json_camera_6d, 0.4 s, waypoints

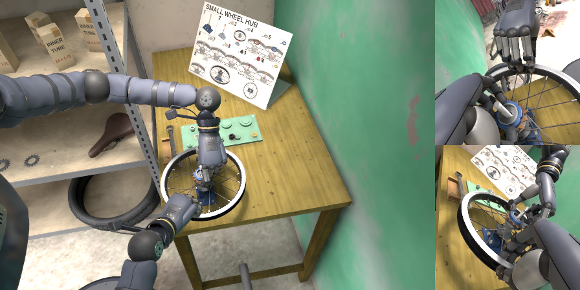R -91 184 912, 20 34 92, 33 -90 27, 9, tips 15 33 124, 21 57 126, 4 57 125, -13 58 122, -28 54 109. L -43 89 968, -15 69 71, -26 -72 64, 23, tips 17 -20 107, 18 -72 109, 6 -45 62, -10 -43 55, -22 -41 51. Base. Camera 897, -6 -63 -77
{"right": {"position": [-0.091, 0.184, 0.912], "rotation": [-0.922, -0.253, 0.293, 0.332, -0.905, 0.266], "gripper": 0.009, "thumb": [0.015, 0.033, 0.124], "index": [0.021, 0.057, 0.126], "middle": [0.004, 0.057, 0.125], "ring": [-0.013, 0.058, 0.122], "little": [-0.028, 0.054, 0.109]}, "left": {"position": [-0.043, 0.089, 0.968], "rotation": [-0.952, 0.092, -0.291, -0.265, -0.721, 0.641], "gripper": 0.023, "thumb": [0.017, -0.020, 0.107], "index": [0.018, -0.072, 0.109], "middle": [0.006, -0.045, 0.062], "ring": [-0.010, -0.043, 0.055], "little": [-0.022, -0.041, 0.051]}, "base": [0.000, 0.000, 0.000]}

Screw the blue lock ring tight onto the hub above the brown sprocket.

{"right": {"position": [-0.091, 0.185, 0.912], "rotation": [-0.922, -0.257, 0.291, 0.336, -0.904, 0.266], "gripper": 0.000, "thumb": [0.016, 0.054, 0.116], "index": [0.020, 0.044, 0.121], "middle": [0.004, 0.052, 0.122], "ring": [-0.012, 0.055, 0.121], "little": [-0.028, 0.054, 0.109]}, "left": {"position": [-0.044, 0.090, 0.968], "rotation": [-0.968, -0.251, -0.003, 0.192, -0.749, 0.634], "gripper": 0.008, "thumb": [0.019, -0.045, 0.097], "index": [0.022, -0.047, 0.094], "middle": [0.006, -0.044, 0.063], "ring": [-0.010, -0.043, 0.056], "little": [-0.022, -0.041, 0.051]}, "base": [0.000, 0.000, 0.000]}
